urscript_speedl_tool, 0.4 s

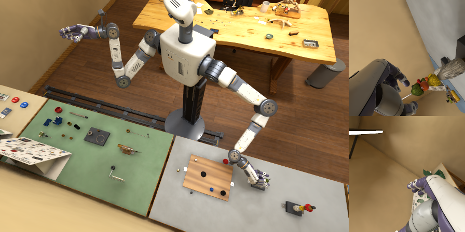R -552 563 791, -59 -11 -80, -80 -2 60, 96, tips 15 -12 123, 21 106 124, 4 106 125, -13 107 122, -28 104 102. L 500 1047 166, 98 13 -16, 16 -2 99, 20, tips 15 -22 124, 16 -71 126, 6 -43 74, -10 -40 66, -21 -39 59. Base. Camera 1186, -2 87 49, 100 2 0

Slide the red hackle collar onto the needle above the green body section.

speedl(in_tool([0.000, 0.000, 0.000, 0.00, 0.00, 0.00]), a=5) # right
rq_move(0) # right
set_thumb([0.000, 0.000, 0.000]) # right
set_index([0.000, 0.000, 0.000]) # right
set_middle([0.000, 0.000, 0.000]) # right
set_ring([0.000, 0.000, 0.000]) # right
set_little([0.000, 0.000, 0.000]) # right
speedl(in_tool([-0.121, 0.002, -0.090, 0.00, 0.00, 0.00]), a=5) # left
rq_move(203) # left
set_thumb([0.000, 0.000, 0.000]) # left
set_index([0.000, 0.000, 0.000]) # left
set_middle([0.000, 0.000, 0.000]) # left
set_ring([0.000, 0.000, 0.000]) # left
set_little([0.000, 0.000, 0.000]) # left
set_base([0.000, 0.000, 0.000])
